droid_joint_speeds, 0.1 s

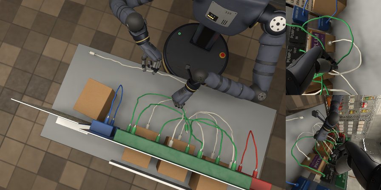R joints 58 49 -26 120 87 -77 -59, 513 -157 350, 71 13 -69, -19 98 0, 14, tips 16 26 124, 15 67 125, 7 43 74, -10 40 66, -22 39 59. L joints 55 24 -69 112 19 -88 21, 541 47 117, 33 38 -86, -75 66 0, 0, tips 15 -40 126, 16 -55 126, 6 -44 65, -9 -41 58, -21 -40 53. Torso joints 608. Base. Camera 759 -31 1345, -13 -10 -99, -49 87 -2

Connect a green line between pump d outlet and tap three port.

[0.00, 0.00, 0.00, 0.00, 0.00, 0.00, 0.00, 0.85, 0.000, 0.000, 0.000, 0.000, 0.000, 0.000, 0.000, 0.000, 0.000, 0.000, 0.000, 0.000, 0.000, 0.000, 0.000, 0.03, -0.04, 0.01, 0.09, 0.01, -0.13, 0.03, 1.00, 0.000, 0.000, 0.000, 0.000, 0.000, 0.000, 0.000, -0.010, 0.000, 0.000, 0.000, 0.000, 0.000, 0.000, 0.000, 0.000, 0.000, 0.000, 0.00]
